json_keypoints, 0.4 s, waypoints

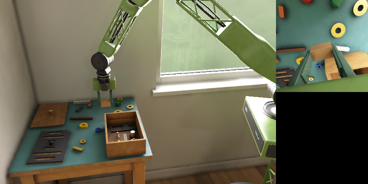R 882 -49 88, 1 0 -100, -93 -36 -1, 49. Base. Camera 494 939 681, 19 -87 -45, -98 -21 0
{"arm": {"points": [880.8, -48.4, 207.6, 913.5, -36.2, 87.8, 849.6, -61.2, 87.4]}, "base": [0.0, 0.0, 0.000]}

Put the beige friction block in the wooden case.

{"arm": {"points": [809.0, 34.9, 242.2, 836.2, 45.4, 122.1, 781.6, 23.5, 122.2]}}
